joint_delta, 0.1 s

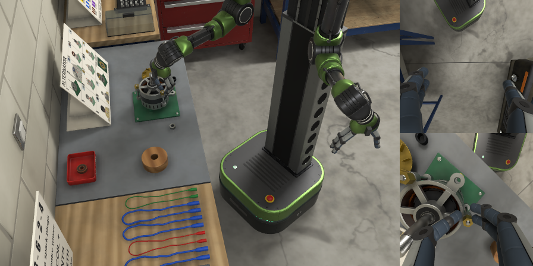R joints 0 -2 92 -37 -82 -103, 452 -282 135, -3 4 -100, -26 97 4, 15, tips 0 -16 145, 12 15 147, -12 16 147. L joints 51 -14 124 -42 -106 -101, 194 480 257, 1 0 -100, -81 59 -1, 126, tips 0 75 145, 12 -74 147, -12 -74 147. Torso joints 831. Base. Camera 1175 894 1439, -40 -52 -76, -77 63 -3

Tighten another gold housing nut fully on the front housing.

R500507496506514502493t500504500i500495500m500499500 L499501499499499500500 B501500501
